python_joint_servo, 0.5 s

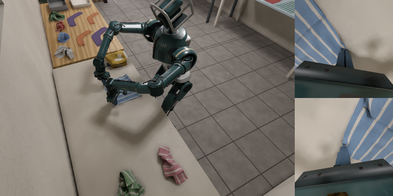R joints 103 12 -126 69 -61 65 3, 546 -80 874, -3 3 -100, -68 73 5, 0. L joints 93 28 -106 77 98 -76 1, 534 142 874, -3 -4 -100, 73 69 -5, 2. Torso joints 368. Base. Camera 682 944 1879, -29 -57 -77, -90 44 1
right.servo_j([1.795, 0.205, -2.201, 1.201, -1.067, 1.129, 0.054])
right.gripper.move(0.000)
left.servo_j([1.617, 0.484, -1.849, 1.352, 1.717, -1.323, 0.025])
left.gripper.move(0.002)
torso.move(0.368)
base.move(0.000, 0.000, 0.000)

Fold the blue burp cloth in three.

right.servo_j([1.804, 0.209, -2.196, 1.205, -1.061, 1.141, 0.054])
right.gripper.move(0.001)
left.servo_j([1.611, 0.483, -1.851, 1.351, 1.717, -1.319, 0.024])
left.gripper.move(0.001)
